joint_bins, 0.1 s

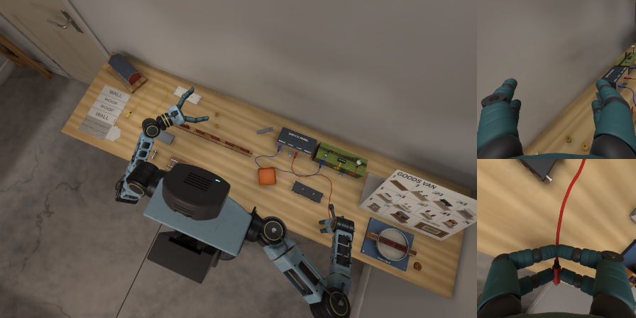R joints 80 124 -112 122 70 -56 60, 227 -533 65, 10 -12 -99, 56 -81 16, 0, tips 19 -5 108, 19 6 109, -19 10 108, -19 -10 108. L joints -25 26 25 140 85 -44 30, 446 223 304, 80 -59 -7, -58 -74 -35, 112, tips 19 66 131, 19 -66 131, -19 -66 131, -19 66 131. Torso joints 794. Base. Camera 52 -125 1294, 23 9 -97, 39 -92 1

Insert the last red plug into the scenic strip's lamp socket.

126 127 131 130 125 128 119 0 128 128 128 128 128 128 128 128 128 128 128 128 128 128 128 128 128 128 128 255 128 128 128 128 128 128 128 128 128 128 128 128 128 128 128 128
